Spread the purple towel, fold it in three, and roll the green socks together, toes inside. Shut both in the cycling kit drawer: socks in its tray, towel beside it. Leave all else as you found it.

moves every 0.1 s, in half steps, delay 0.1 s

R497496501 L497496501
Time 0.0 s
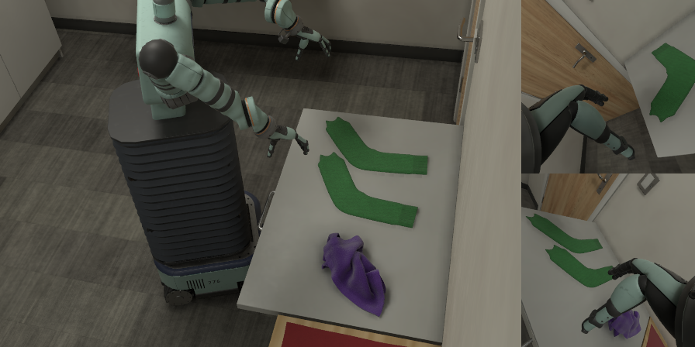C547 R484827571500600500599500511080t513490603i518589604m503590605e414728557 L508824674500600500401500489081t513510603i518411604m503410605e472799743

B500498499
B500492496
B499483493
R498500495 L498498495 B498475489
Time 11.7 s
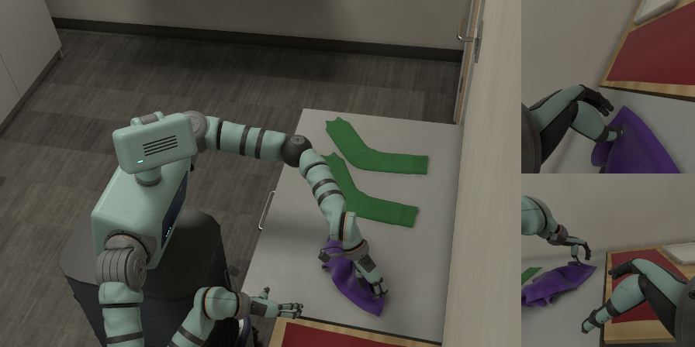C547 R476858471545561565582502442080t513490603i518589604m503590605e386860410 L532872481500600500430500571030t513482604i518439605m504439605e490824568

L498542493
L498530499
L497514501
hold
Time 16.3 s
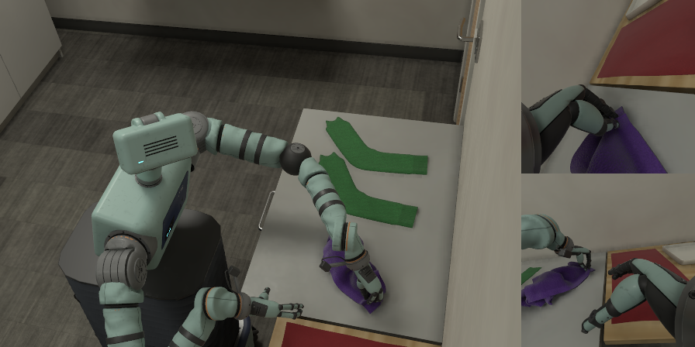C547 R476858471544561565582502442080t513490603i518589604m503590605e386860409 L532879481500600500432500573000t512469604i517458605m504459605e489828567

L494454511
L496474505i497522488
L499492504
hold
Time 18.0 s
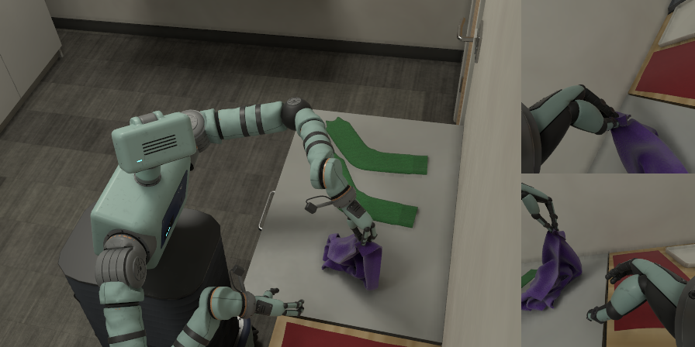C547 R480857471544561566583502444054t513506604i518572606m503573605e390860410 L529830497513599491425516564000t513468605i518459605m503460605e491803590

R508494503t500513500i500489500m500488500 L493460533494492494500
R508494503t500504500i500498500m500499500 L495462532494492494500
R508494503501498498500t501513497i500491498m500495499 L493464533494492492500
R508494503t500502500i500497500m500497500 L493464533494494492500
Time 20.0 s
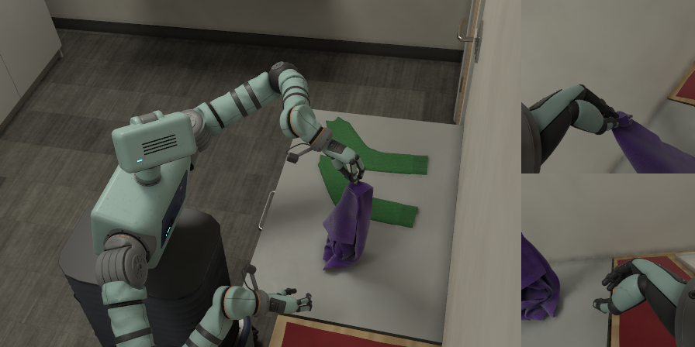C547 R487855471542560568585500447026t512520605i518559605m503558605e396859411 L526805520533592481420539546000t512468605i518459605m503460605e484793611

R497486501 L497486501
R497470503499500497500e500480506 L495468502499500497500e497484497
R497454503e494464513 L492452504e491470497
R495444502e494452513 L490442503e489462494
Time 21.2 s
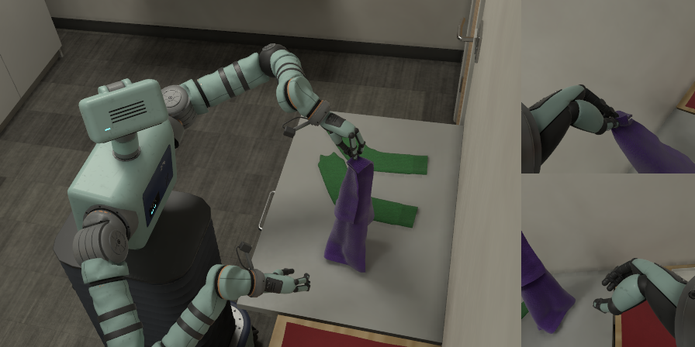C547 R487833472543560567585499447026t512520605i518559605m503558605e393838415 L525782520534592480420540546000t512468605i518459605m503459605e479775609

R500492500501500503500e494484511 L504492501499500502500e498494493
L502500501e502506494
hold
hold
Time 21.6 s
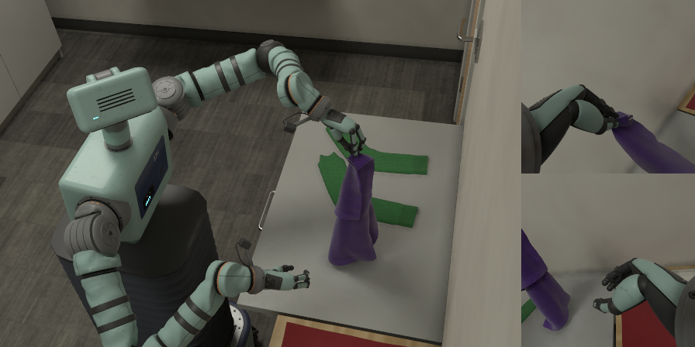C547 R487831472542560568585500447026t512520605i518559605m503558605e391834417 L526780520533592480420539546000t512468605i518459605m503459605e478773609

hold
hold
hold
hold
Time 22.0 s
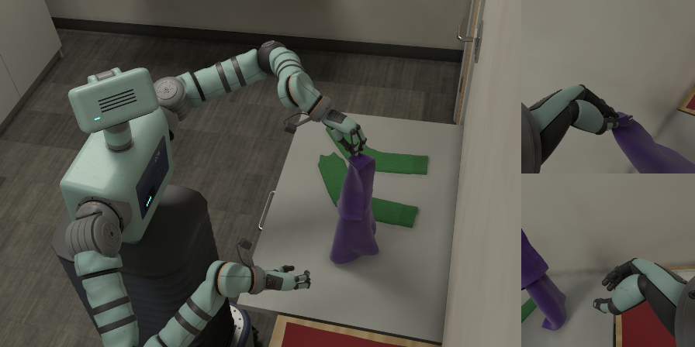C547 R487831471542560568585500447026t512520605i518559605m503558605e391834417 L526780520533592480420539546000t512468605i518459605m503459605e478773609

hold
hold
hold
hold
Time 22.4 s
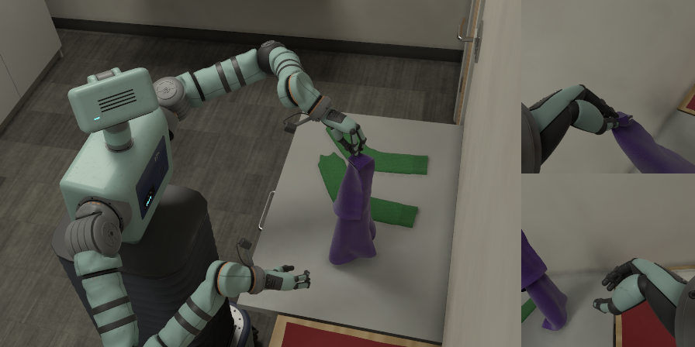C547 R487831471542560568585500447026t512520605i518559605m503558605e391834417 L526780520533592480420539546000t512468605i518459605m503459605e478773609

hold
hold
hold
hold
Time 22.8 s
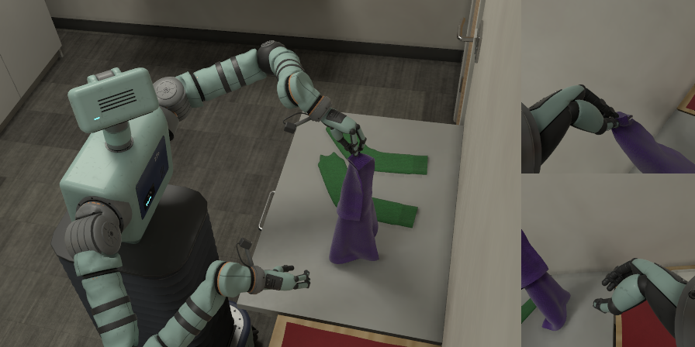C547 R487830471542560568585500447026t512520605i518559605m503558605e391834417 L526780520533592480420539546000t512468605i518459605m503459605e478773609

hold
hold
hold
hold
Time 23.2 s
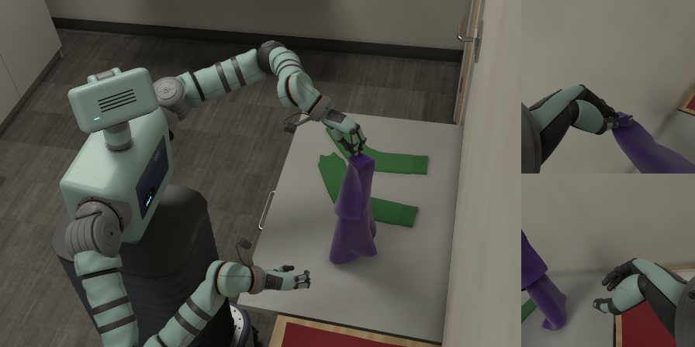C547 R487830471542560568585500447026t512520605i518559605m503558605e391834417 L526780520533592480420539546000t512468605i518459605m503459605e478773609

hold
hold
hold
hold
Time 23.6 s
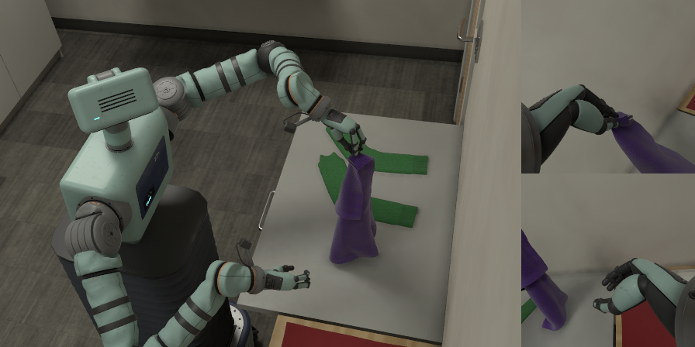C547 R487830471542560568585500447026t512520605i518559605m503558605e391834417 L526780520533592480420539546000t512468605i518459605m503459605e478773609

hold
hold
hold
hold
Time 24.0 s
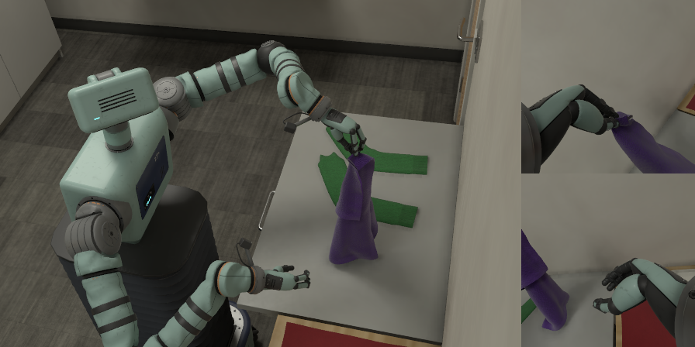C547 R487830471542560568585500447026t512520605i518559605m503558605e391834417 L526780520533592480420539546000t512468605i518459605m503459605e478773609

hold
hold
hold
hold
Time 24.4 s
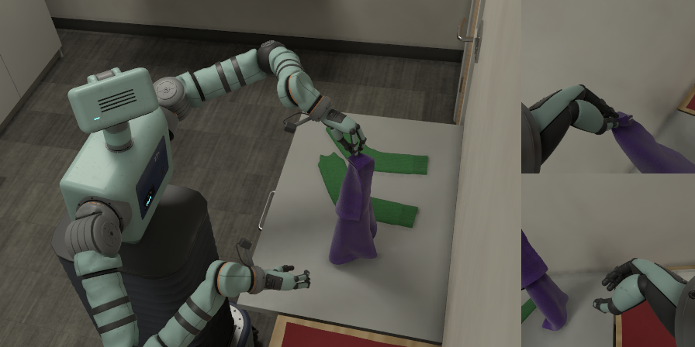C547 R487830471542560568585500447026t512520605i518559605m503558605e391834417 L526780520533592480420539546000t512468605i518459605m503459605e478773609

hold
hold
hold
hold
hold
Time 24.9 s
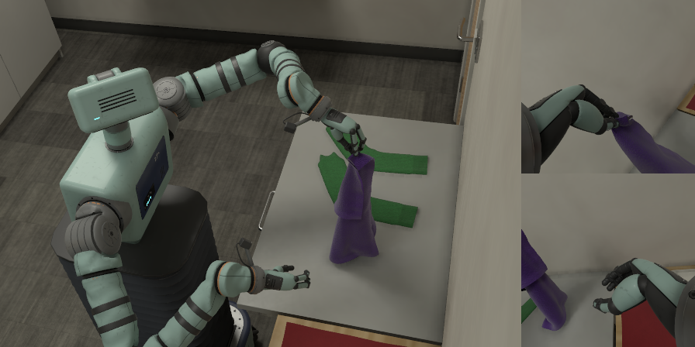C547 R487830471542560568585500447026t512520605i518559605m503558605e391834417 L526780520533592480420539546000t512468605i518459605m503459605e478773609

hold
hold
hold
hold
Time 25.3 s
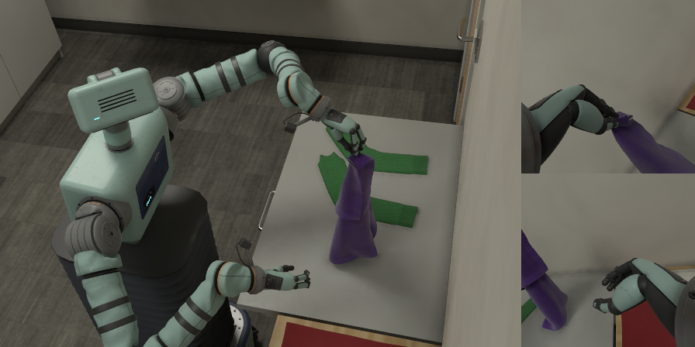C547 R487830471542560568585500447026t512520605i518559605m503558605e391834417 L526780520533592480420539546000t512468605i518459605m503459605e478773609

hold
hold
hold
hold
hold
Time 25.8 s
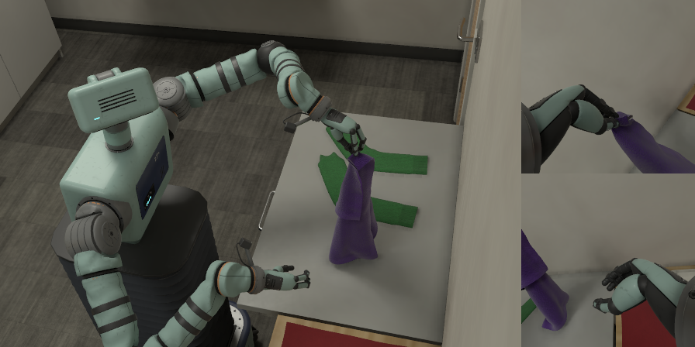C547 R487830471542560568585500447026t512520605i518559605m503558605e391834417 L526780520533592480420539546000t512468605i518459605m503459605e478773609

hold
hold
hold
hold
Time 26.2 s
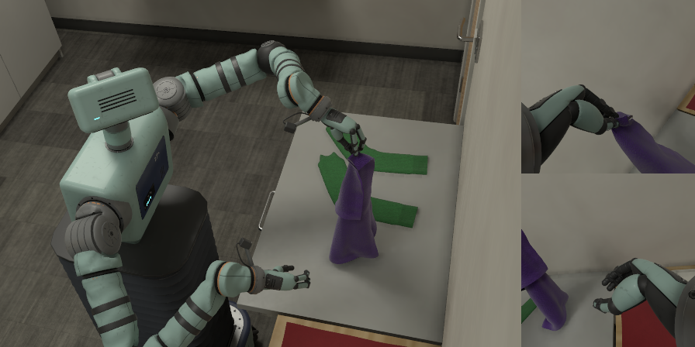C547 R487830471542560568585500447026t512520605i518559605m503558605e391834417 L526780520533592480420539546000t512468605i518459605m503459605e478773609

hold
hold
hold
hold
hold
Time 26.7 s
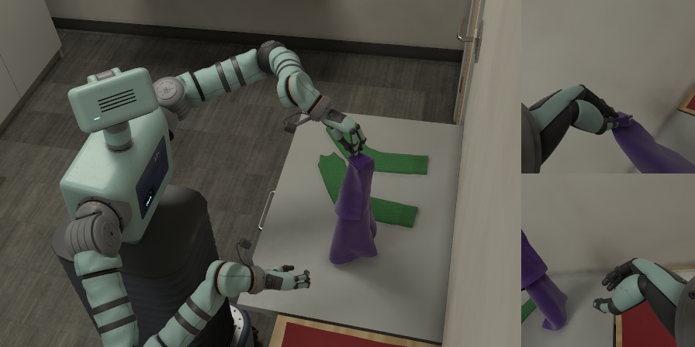C547 R487830471542560568585500447026t512520605i518559605m503558605e391834417 L526780520533592480420539546000t512468605i518459605m503459605e478773609

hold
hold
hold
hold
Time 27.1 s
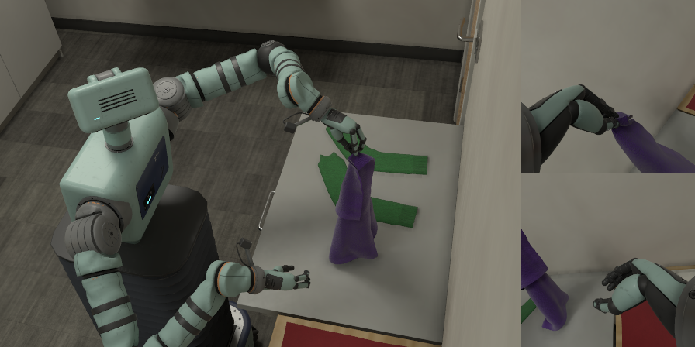C547 R487830471542560568585500447026t512520605i518559605m503558605e391834417 L526780520533592480420539546000t512468605i518459605m503459605e478773609

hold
R506494508503496499500 L497494503502512501500
R514492515505492498500 L497492503502528501500
R521488520508490496500 L499492504502538501500
R523486525508488496500 L499490504502546501500
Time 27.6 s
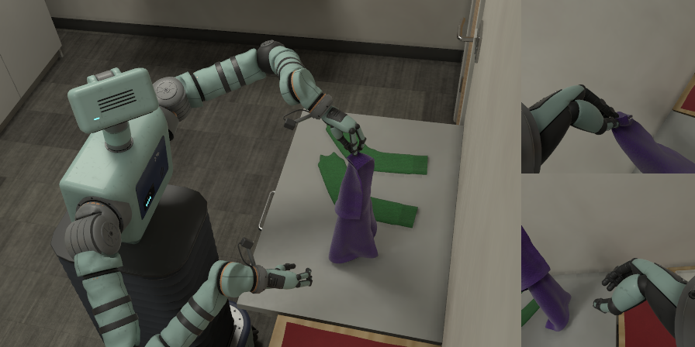C547 R489830473541559570586501449026t512520605i518559605m503558605e393834417 L526779520531592478425538554000t512468605i518459605m503460605e478774610

R525486525510486495500 L498490506500550500500
R525488525510486495500 L498488506500550500500
R525488525510486495500 L497488503502550501500
R525486525510486495500 L497488501503550499500
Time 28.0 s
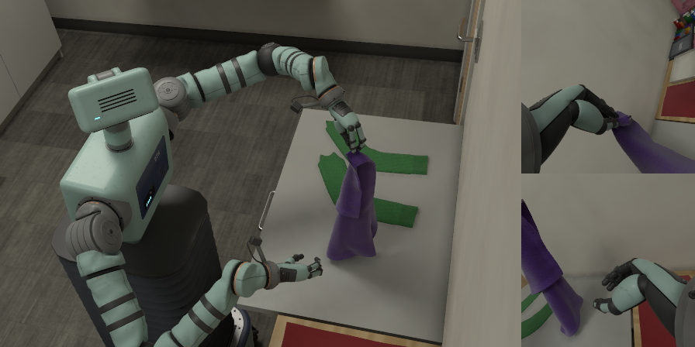C547 R494827479535552578591501459026t512520605i518559605m503558605e398833419 L525778520521593469449537578000t512468605i518459605m503460605e478778612

R526486524510488495500 L497490501501550498500
R524488523510488497500 L497490501502550501500
R523488525510486497500 L497490501502550501500
R525486525510486495500 L496490499502550501500i496522488
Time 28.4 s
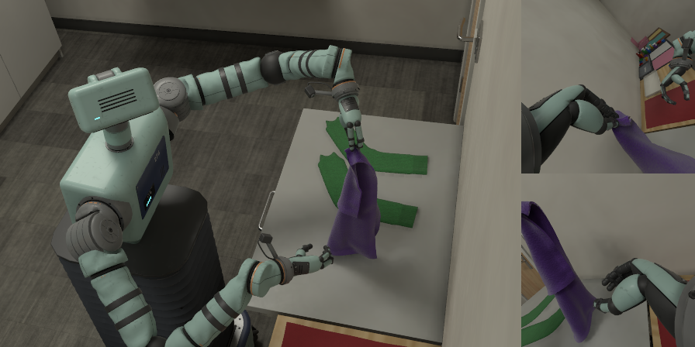C547 R500825484528545585595501468026t512520605i518559605m503558605e405832422 L525776521508593465482536592000t512468604i518459605m503460605e480780606

R525486525510486495500 L494488498503550499500
R523486525510488495500 L496488501503548499500m501511494
R520488522508490496500 L497488501502540501500t505467483e499470417
R515490518507492498500 L496492501502532501500e493472422
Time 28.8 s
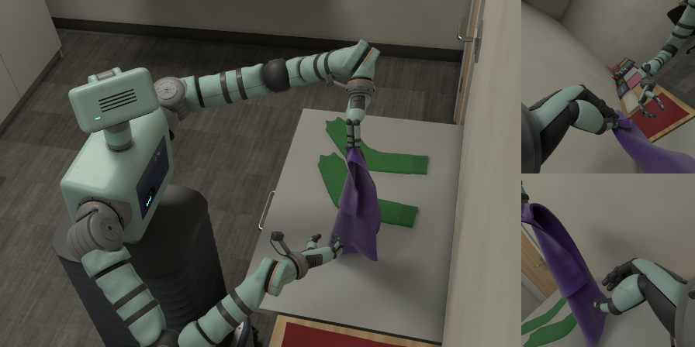C547 R507822491519536591598500480026t512520605i518559605m503558605e413831426 L525774520493594466521535591000t512468604i518460605m504460605e481775588

L494496500502518501500
R499496504501498498500 Lt505467482m501512493
hold
hold
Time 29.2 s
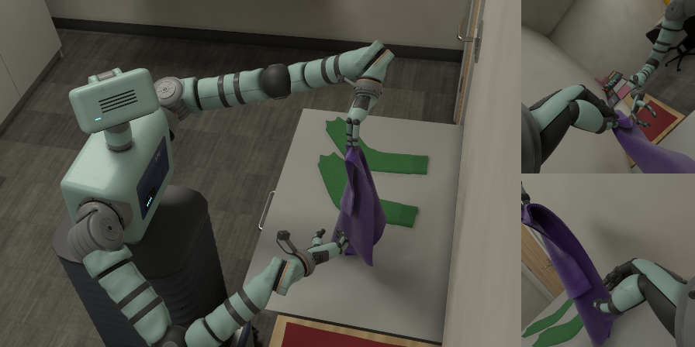C547 R508822492516534593599500483026t512520605i518559605m503558605e414831427 L525773520488594467532535588000t512467605i518460605m504459605e481772582

hold
hold
R498498499 L496498501
hold
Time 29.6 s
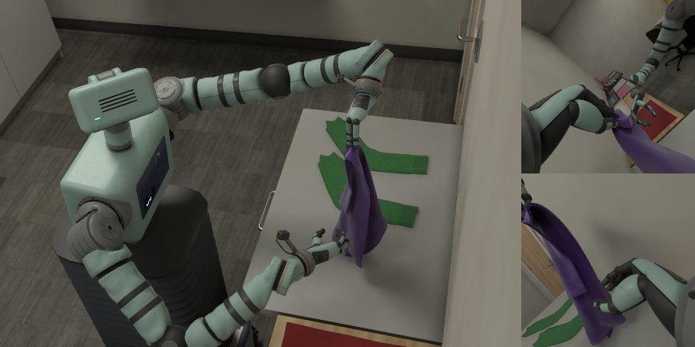C547 R508822493516534593599499483026t512520605i518559605m503558605e414831427 L525773520488594467531535588000t512467605i518460605m503460605e481772582

L493498502
hold
hold
L497498501
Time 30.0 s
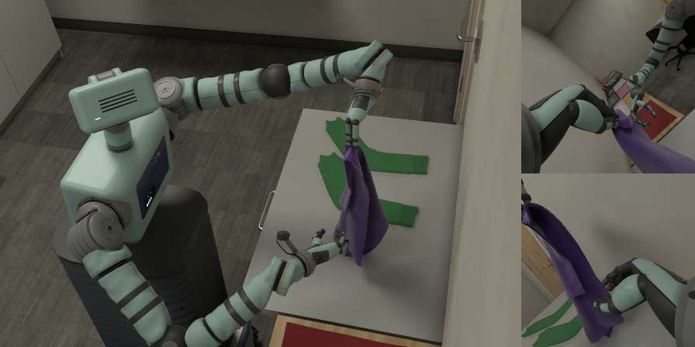C547 R508822492516534593599499483026t512520605i518559605m503558605e414831427 L524773520488594468531534589000t512467605i518460605m503460605e481773583

hold
hold
hold
hold
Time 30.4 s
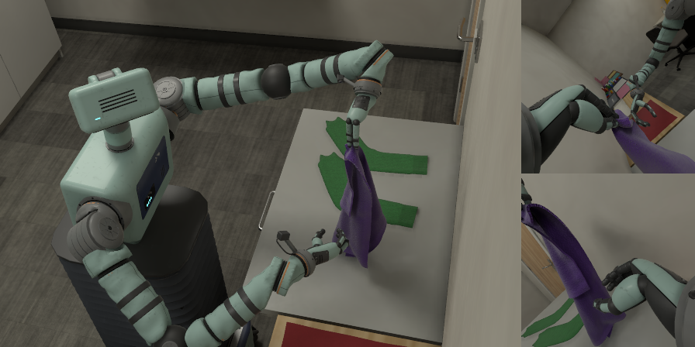C547 R508822492516534593599499483026t512520605i518559605m503558605e414831427 L524774520488594468531535589000t512467605i518460605m503460605e481772582

hold
hold
hold
hold
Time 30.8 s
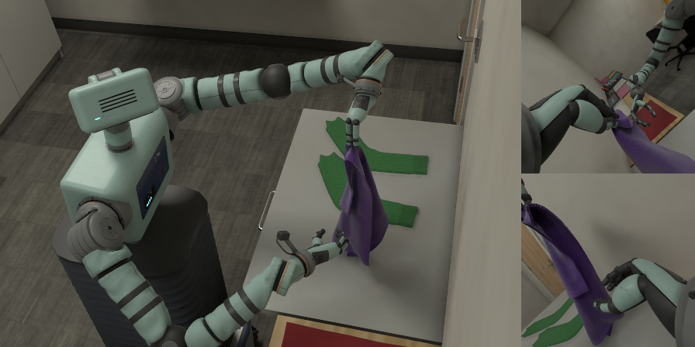C547 R508822492516534593599499483026t512520605i518559605m503558605e414831427 L524774520488594467531535589000t512467605i518460605m503460605e481772582

hold
hold
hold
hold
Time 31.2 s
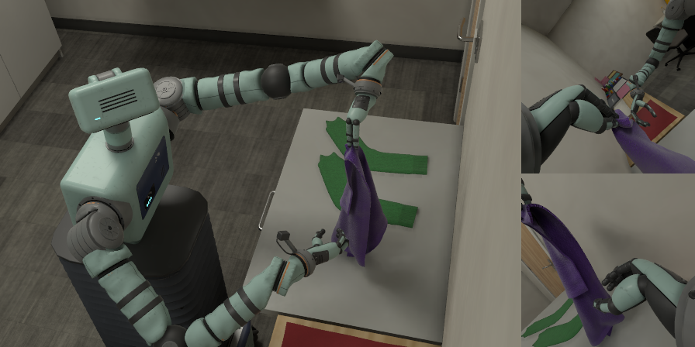C547 R508822492516534593599499483026t512520605i518559605m503558605e414831427 L524774520488594467531535589000t512467605i518460605m503460605e481772582

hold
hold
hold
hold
